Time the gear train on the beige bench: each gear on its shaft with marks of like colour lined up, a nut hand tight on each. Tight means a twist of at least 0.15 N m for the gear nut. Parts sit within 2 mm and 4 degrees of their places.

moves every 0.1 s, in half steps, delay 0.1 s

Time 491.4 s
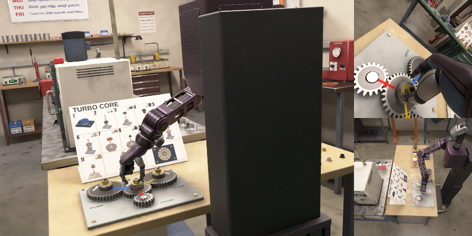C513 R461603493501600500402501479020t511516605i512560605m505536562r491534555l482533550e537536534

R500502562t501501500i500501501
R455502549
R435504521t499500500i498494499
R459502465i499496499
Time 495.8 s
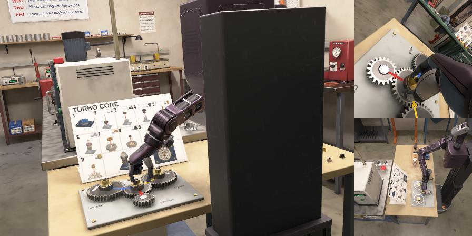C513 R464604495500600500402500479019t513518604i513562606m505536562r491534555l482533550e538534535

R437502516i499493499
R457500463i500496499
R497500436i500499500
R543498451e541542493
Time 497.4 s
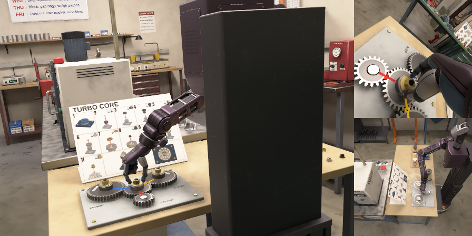C513 R459604496500600501402500479018t513518605i513561605m505536562r491534555l482533550e536536533

hold
R502500500
hold
hold
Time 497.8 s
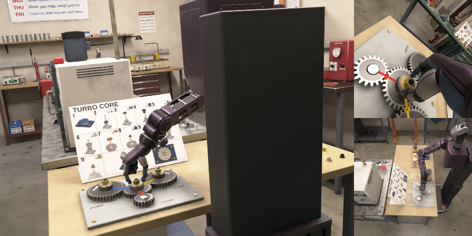C513 R460604497500600500402501479018t513518605i513561605m505536562r491534555l482533550e536536533

R500500500
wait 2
R501502496500470500500t500505500i500495500
R501502496498442500500e453430515
R498500501498436500500t500505500i500495500e446428510
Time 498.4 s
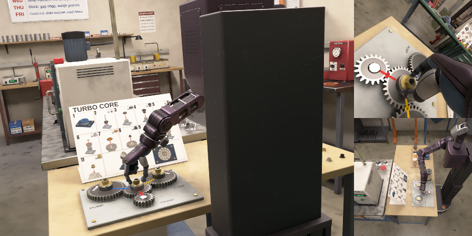C513 R460605496500600500404501472017t513518605i513561605m505536562r491534555l482533550e535533534

R497500503500444500500t500505500i500499500e461458499
R497500503502446500500t500504500e488504491
R500498500502440499500t500504500e507548481
R501498496498440500500t500504500e508560473
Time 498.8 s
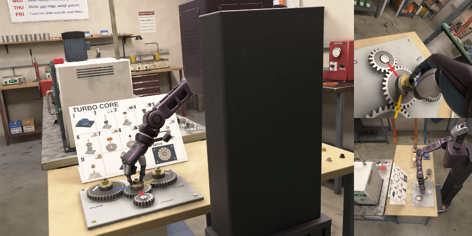C513 R459605497500600501428501431009t513525605i512559606m505536562r491534555l482533550e528528534

R501498496498460500500t500504500
Rt500503499i500495499e503520488
Rt501508497i502489497m500500498r500500499l500500499
Rt501511496i502487497r500500498l500500498
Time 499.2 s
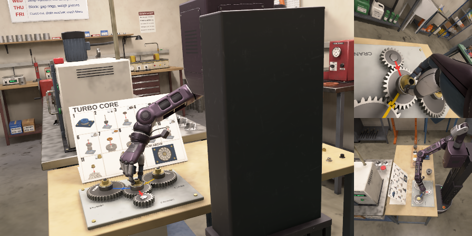C513 R460604497501600500446501416008t513527605i512558606m505536562r491534555l482533550e528533531

Rt501512496i502489497m500500498
Rt501512496i501488497m500500498r500500498l500500498
Rt501514496m500500498r500500498
Rt501515495i501487496m500500498
R500498498500508500500t501516494i502486495l500501499
R500498498500520502500t502517494i503485495m500501498r500501499e519510505
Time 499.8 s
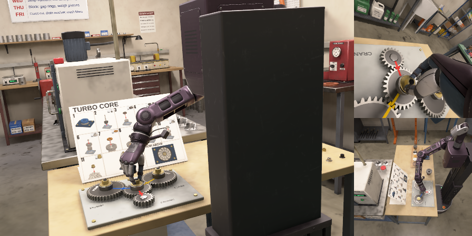C513 R460604497501600500446501416005t513528604i513554605m505536559r491534552l482533547e529534531

R499500498500528502500t503518493i503484494
R499498498500532500500t503519493i503482494
R500498498500530500500t503520492i502482493r500500499l501500499
R499500498502530500500t504521491i502481492m500500499
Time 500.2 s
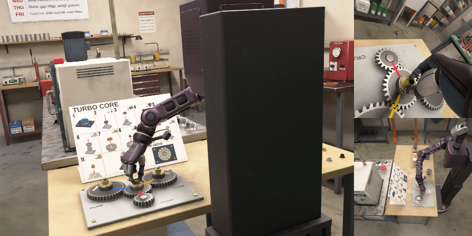C513 R460604497500600500432500427005t511528604i514554605m505537557r491535551l482534546e532535532

R499500498502530500500t506523491i503480492r500500499
R500498500500530500500t506524490i504479492r500500499
R500498500500530500500t507525489i504479491m500500499l500500499
R499500498500530500500t506526488i501477490
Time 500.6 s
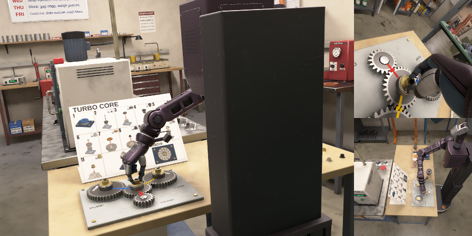C513 R460604497500600500418500443004t511528604i516554605m505537556r492535550l482534545e535535533

R501500496500530500500i499475489r500501499
R501498494500530500500t507527487i496475488m500500499
R499498498500530500500t511528486i500474487r500501499
R498500501500530500500
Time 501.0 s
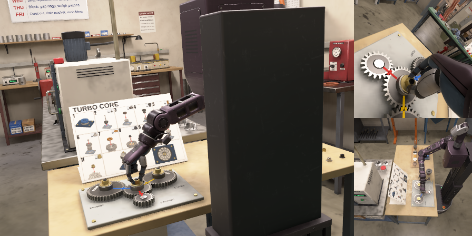C513 R460604496500600500407500462004t508529604i515554605m505537555r492535549l482534545e539540532

R498498501500532500500t513531484i503473486m500500499r500500499l500501499
R498498501502532500500t514532483i504472486
R500500502502526500500t514533482i504471485
R500498502500518500500t515534480i504471484r500500499
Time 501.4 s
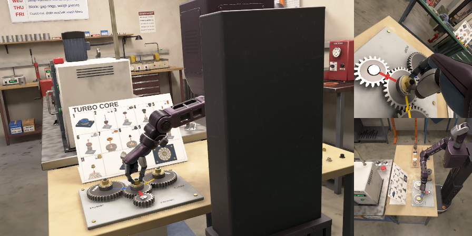C513 R460604496500600500401500484004t507529604i515553605m505537554r492536548l482535544e542546528

R499498504500512498500t516535480i504470484
R499498504502510499500t517535479i504469483m500501499
R499498504502510500500
R500500500500498500500
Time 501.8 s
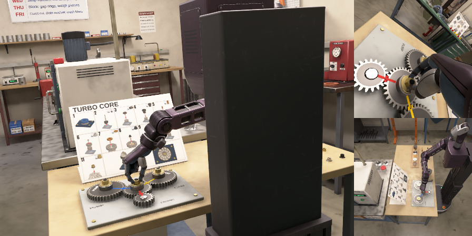C513 R460604496501600500400501493003t507529604i515553605m505537554r492536548l482535543e543549525

Rt519535479i505469483r500501499l500500499
hold
hold
hold
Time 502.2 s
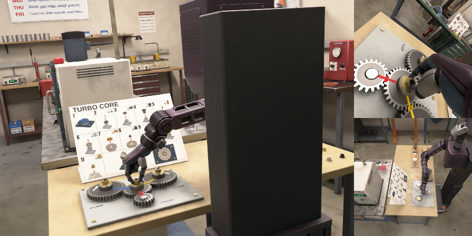C513 R460604496500600500400500492004t507529604i514553605m505538553r492536547l482535543e544549525

Rt514528487i503476489
R500498502t506510497i500491497
R500496502t500499500i500501500
R500496502t500497500i499503500
R500492502t500495500i500505500
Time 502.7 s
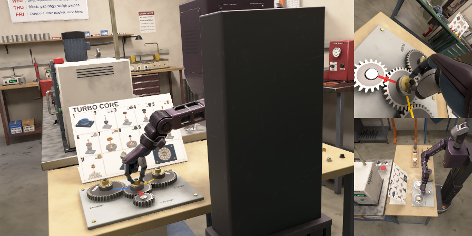C513 R460604496500600500400500493007t506527604i514555605m505538553r492536547l482535543e543549526

R500488500t504480499i500518500m500499504r500498503l501498502
R500478498t505469500i500533499m500498506r500499503l501498505
R500466498500502500500t505471500i499527499m500498506r500498506l500499503
R499438496499508506500t503482500i499513499m500500505r500500504l500500502
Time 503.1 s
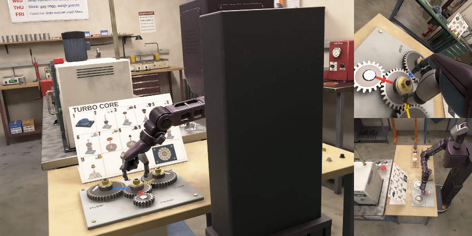C513 R460600497500600500400500493041t510505605i514580606m505537557r492535550l482533545e543548527

R495412495499514512500m500500504l500500503
R489400493501518523500r500500502l500500503
R482402490502520533500e509504498
R471410483501520539500
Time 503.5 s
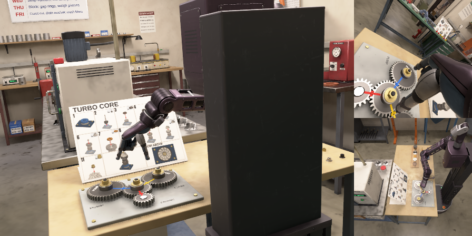C513 R458582496488599501401488504055t512493604i513585605m505536562r492535554l482533549e545546528

R458424478498518543500r500500501l500500501
R439444471498516545500
R426466466498516545500r500499501
R416486463497516540500e463548423
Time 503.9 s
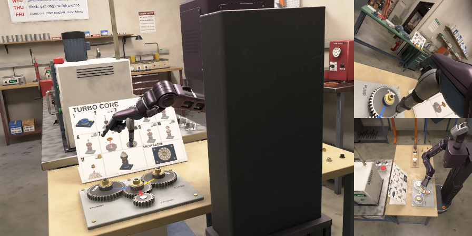C513 R447567492459591503410459516055t512493604i513585605m505536562r492534555l482533550e544552523

R413498461494516535500e456538419
R418504464494514525500e449516436
R433504470494510517500e451502455
R458502480496506509500
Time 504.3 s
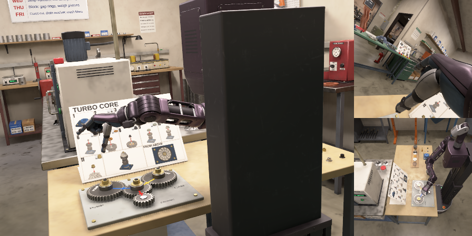C513 R430566485440580505424442528055t512493604i513585605m505536562r492533555l482533550e534558508

R478502489
R491500496500502500500
hold
hold
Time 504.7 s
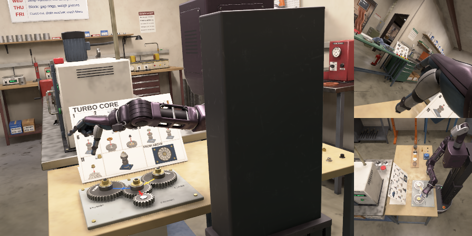C513 R425566483439579505426440530055t512493604i513585605m505536562r492533555l482533550e529558504

hold
hold
hold
hold
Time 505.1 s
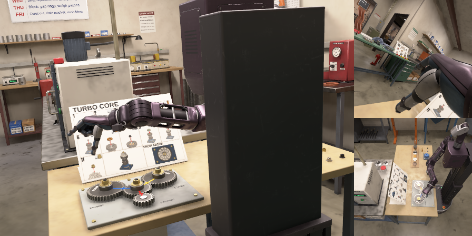C513 R425566483439579505426440530055t512493604i513585605m505536562r492533555l482533550e529558503

hold
hold
hold
hold
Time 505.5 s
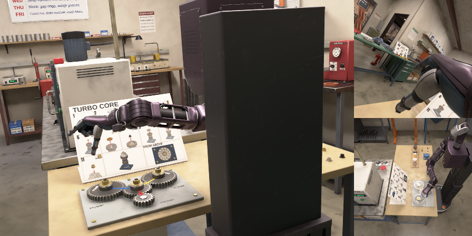C513 R425566483439579505426440530055t512493604i513585605m505536562r492533555l482533550e529558503

done
